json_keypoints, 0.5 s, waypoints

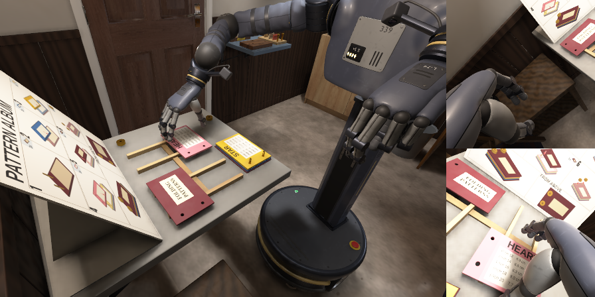R 581 -186 58, 0 11 -99, 99 16 1, 96, tips 15 -15 122, 21 107 123, 4 108 124, -12 109 120, -28 107 101. L 450 236 234, 0 0 -100, -100 0 0, 34, tips 15 -23 125, 24 -71 126, 6 -71 126, -10 -40 66, -21 -39 60. Base. Camera 800 366 451, -42 -67 -61, -86 51 4
{"right": {"points": [581.7, -198.9, 177.0, 523.9, -195.5, 56.9, 638.4, -176.8, 58.4], "thumb": [15.4, -14.5, 121.9], "index": [21.4, 107.5, 123.3], "middle": [4.3, 108.4, 124.2], "ring": [-12.4, 108.6, 120.4], "little": [-28.4, 106.6, 100.5]}, "left": {"points": [450.2, 235.8, 354.2, 423.3, 235.8, 234.2, 476.9, 235.8, 234.2], "thumb": [15.2, -22.6, 124.5], "index": [23.6, -71.1, 125.7], "middle": [6.1, -71.3, 125.6], "ring": [-9.9, -40.2, 66.1], "little": [-21.5, -39.2, 60.1]}, "base": [0.0, 0.0, 0.000]}

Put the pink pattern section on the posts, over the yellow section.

{"right": {"points": [581.9, -195.3, 139.9, 524.4, -192.2, 19.7, 639.1, -174.6, 21.3], "thumb": [15.9, -14.1, 122.1], "index": [21.4, 107.3, 123.3], "middle": [4.4, 108.3, 124.2]}, "left": {"points": [450.3, 235.9, 354.1, 423.3, 235.8, 234.2, 477.0, 235.9, 234.1], "thumb": [15.3, -22.2, 125.0], "index": [23.8, -70.8, 125.9], "middle": [6.0, -71.5, 125.6], "ring": [-9.9, -40.4, 66.5], "little": [-21.2, -39.2, 60.2]}, "base": [-0.1, 0.0, 0.000]}
